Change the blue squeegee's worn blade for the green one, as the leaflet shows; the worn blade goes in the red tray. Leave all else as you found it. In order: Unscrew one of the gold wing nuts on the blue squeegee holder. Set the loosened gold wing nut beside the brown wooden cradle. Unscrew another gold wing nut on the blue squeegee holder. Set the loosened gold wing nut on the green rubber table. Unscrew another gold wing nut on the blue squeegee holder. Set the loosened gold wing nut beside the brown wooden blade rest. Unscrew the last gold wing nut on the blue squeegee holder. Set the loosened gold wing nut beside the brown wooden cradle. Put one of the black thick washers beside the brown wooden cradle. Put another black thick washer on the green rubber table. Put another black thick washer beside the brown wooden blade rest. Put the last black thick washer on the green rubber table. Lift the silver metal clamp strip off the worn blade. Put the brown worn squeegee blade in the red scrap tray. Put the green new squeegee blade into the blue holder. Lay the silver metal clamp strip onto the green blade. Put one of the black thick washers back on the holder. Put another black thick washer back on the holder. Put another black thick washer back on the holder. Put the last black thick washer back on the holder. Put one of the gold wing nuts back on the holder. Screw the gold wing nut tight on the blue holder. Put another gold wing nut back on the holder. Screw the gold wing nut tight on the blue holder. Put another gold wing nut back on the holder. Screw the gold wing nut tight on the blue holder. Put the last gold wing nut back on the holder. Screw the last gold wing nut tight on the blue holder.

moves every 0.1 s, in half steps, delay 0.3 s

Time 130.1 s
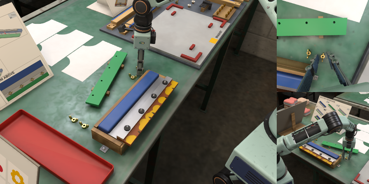C545 R509670458500600500504500600036e575554424

R500488500
R500476500
R500460500500500500497
R503438497500502500500
R506416491498506499500e522456483
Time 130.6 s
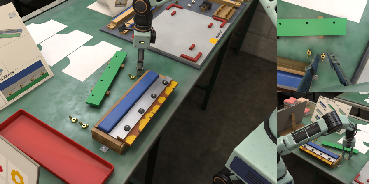C545 R509669458500600500503500600036e575553424

R518418471498518499500e530442473
R537440444500538500500e536426458
R551466419500552500500e536420447
R557488410498558499500
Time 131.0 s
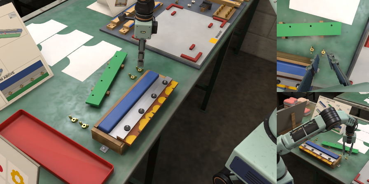C545 R509655457500600500506500600033e578545421

R558500411499560497500
R557502410499558497500
R549502425498548499500
R536504447498536499500
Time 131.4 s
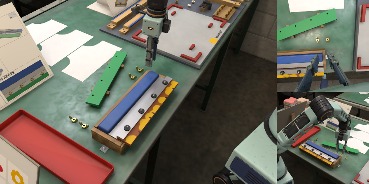C545 R519647441499600501540500592033e586528409

R520506471496522499500
R508504486
hold
hold
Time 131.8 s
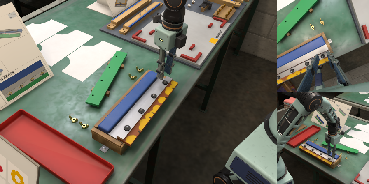C545 R530647425500600501571499571033e588517397

hold
R500508500
R500516500
R500524500
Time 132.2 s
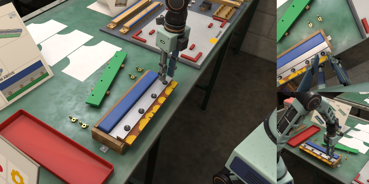C545 R531648423500600500573500568033e588517396

R500528500e493514517
R500522500e496512516
R500514500502500501500
hold
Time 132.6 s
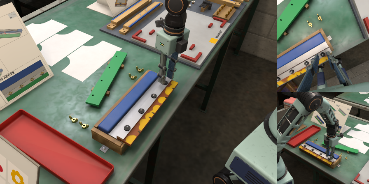C545 R531651424500600499573500568033e587518398

hold
hold
R500504500498500499490
R500504500498500499490
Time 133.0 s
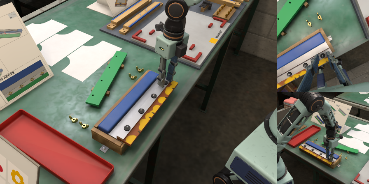C545 R531654423500600500573500568033e586519400

R500504500500500500490
R498504499500500500473
hold
hold
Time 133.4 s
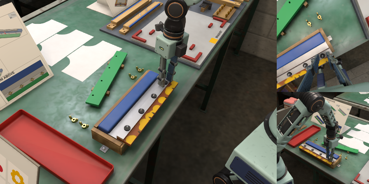C545 R531654424500600500573500568027e586520400

hold
hold
hold
hold
